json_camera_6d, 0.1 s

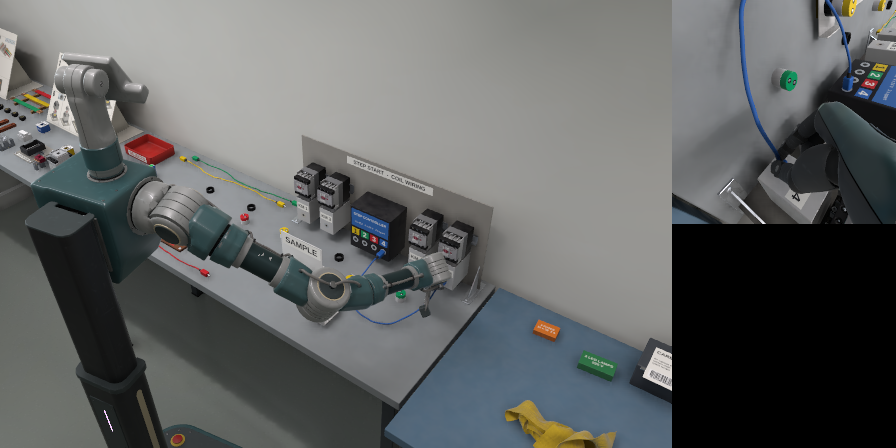R 282 173 1709, 64 27 72, -73 -6 68, 0, tips 16 42 124, 16 57 125, 6 44 63, -10 41 57, -22 41 51. Base. Camera 1255, -2 -80 -61
{"arm": {"position": [0.282, 0.173, 1.709], "rotation": [-0.225, 0.961, -0.164, -0.734, -0.056, 0.677], "gripper": 0.000, "thumb": [0.016, 0.042, 0.124], "index": [0.016, 0.057, 0.125], "middle": [0.006, 0.044, 0.063], "ring": [-0.010, 0.041, 0.057], "little": [-0.022, 0.041, 0.051]}, "base": [0.000, 0.000, 0.000]}

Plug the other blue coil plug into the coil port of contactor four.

{"arm": {"position": [0.288, 0.167, 1.711], "rotation": [-0.222, 0.962, -0.158, -0.732, -0.058, 0.679], "gripper": 0.000, "thumb": [0.019, 0.073, 0.108], "index": [0.022, 0.026, 0.109], "middle": [0.006, 0.045, 0.063], "ring": [-0.011, 0.042, 0.056], "little": [-0.022, 0.042, 0.051]}, "base": [0.000, 0.000, 0.000]}
